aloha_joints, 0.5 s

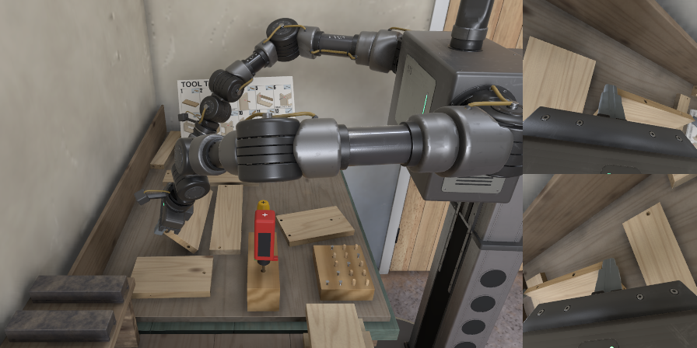R joints 94 27 -122 76 -32 -4 -27, 718 -214 107, 48 22 -85, -11 -94 -31, 0. L joints 92 13 -119 72 -38 -9 -16, 716 92 106, 48 -22 -85, 13 -94 32, 0. Torso joints 767. Base. Camera 434 883 741, 3 -86 -51, -100 -5 1
[1.605, 0.224, -2.077, 1.254, -0.659, -0.158, -0.286, 0.00, 1.633, 0.469, -2.133, 1.331, -0.566, -0.078, -0.466, 0.00, 0.767, 0.000, 0.000, 0.000]

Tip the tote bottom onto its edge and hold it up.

[1.670, 0.322, -2.030, 1.615, -0.760, -0.335, -0.121, 0.00, 1.706, 0.603, -2.107, 1.685, -0.640, -0.251, -0.365, 0.01, 0.767, 0.000, 0.000, 0.000]
